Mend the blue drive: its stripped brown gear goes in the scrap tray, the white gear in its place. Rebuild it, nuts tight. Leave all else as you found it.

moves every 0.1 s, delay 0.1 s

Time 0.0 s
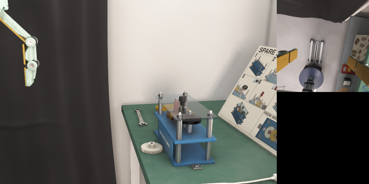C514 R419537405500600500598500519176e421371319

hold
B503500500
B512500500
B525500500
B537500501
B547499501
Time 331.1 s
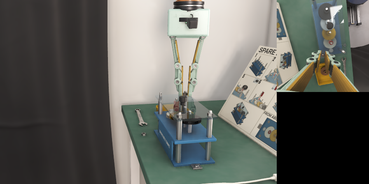C514 R539554475500600500401500512024e485407392

R500500500
R500494500
R500486500
R499477500500495500500
R499472500500489500500
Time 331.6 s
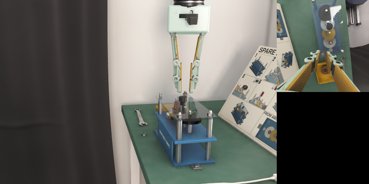C514 R539549475500600500400500510024e484404390

R494479499500477500500
R488489498500466500500
R476498497500459500500
R467501495499459500500
R458499493499459500500
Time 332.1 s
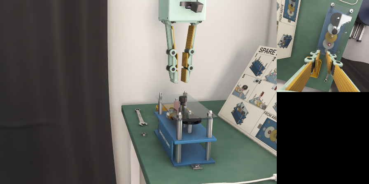C514 R530544474500600500412500453024e478397388

R455499492499458500500
R456502492499458501500
R460506493499459501500
R469519495499459501500
R478532497499459501500
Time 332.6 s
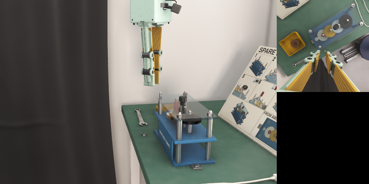C514 R509546470502600500467501406024e466389387

R488544498499461502500
R496548499499465502500
R500547499500476501500
R501546500501489500500
R500538500
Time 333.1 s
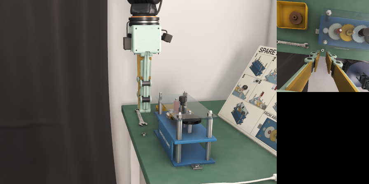C514 R506570469500600499518499402024e470401396

R500527500501500500500
R500514500
hold
hold
hold
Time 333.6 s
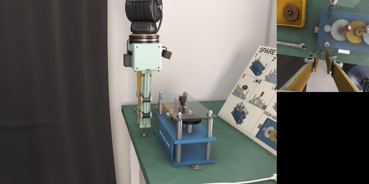C514 R506578469500600500518500402024e471405399

R500509500
R500518500
R500521500
R500516500
R500510500
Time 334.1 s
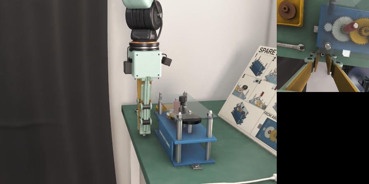C514 R506585469500600500518500402024e473410401

R500507500
hold
hold
hold
R500500500500500500490
R500500500500500500490
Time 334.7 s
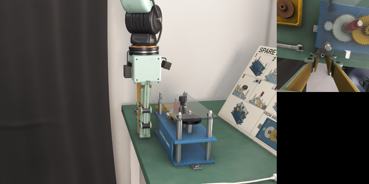C514 R506586469500600500518500402024e473411402

R500500500500500500490
R500500500500500500482
hold
hold
hold
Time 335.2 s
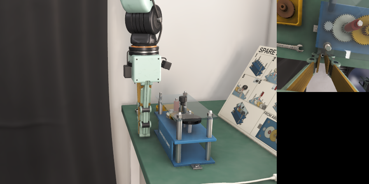C514 R506586469500600500518500402012e473411402

hold
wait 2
R500492500
R500483500500499500500
R500468500500493500500
R500459500499485500500
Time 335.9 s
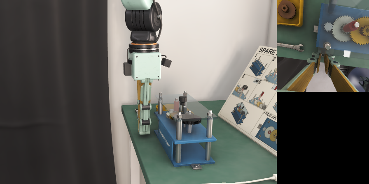C514 R506581469500600500519500402012e471406399

R500453500499474500500
R500453500499464501500
R500455500499459501500
R500455500499458501500
R500459500499458500500
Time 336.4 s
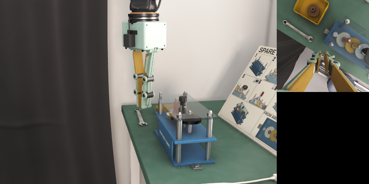C514 R506558469500600501569501427012e467392390

R502466501499458500500
R503478501499458500500
R504490501499458500500
R504498501499458500500
R506500501499459500500
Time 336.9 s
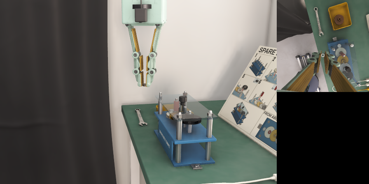C514 R507545469500600500600500495012e466388386

R507500502500459500500
R509501502501459500500
R510501502501459500500
R511500502500459500500
R511500502500459499500
